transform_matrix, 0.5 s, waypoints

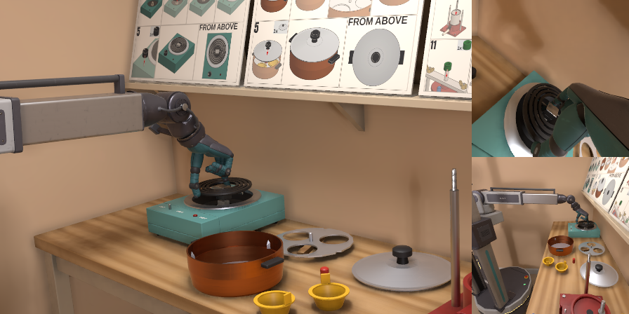R 390 -764 99, -3 2 -100, 35 -94 -3, 45, tips 16 2 122, 15 91 122, 7 32 70, -8 28 64, -17 31 56. Base. Camera -1129 -259 520, 91 -34 -22, -36 -93 -8
matrix: 0.936 0.350 -0.031 0.390 0.351 -0.936 0.020 -0.764 -0.022 -0.030 -0.999 0.099; gripper: 0.045; thumb: 0.016 0.002 0.122; index: 0.015 0.091 0.122; middle: 0.007 0.032 0.070; ring: -0.008 0.028 0.064; little: -0.017 0.031 0.056
base: 0.000 0.000 0.000

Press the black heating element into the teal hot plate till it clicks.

matrix: 0.936 0.350 -0.030 0.389 0.350 -0.936 0.019 -0.762 -0.022 -0.028 -0.999 0.097; gripper: 0.030; thumb: 0.017 0.026 0.120; index: 0.016 0.069 0.123; ring: -0.008 0.028 0.063; little: -0.017 0.031 0.057
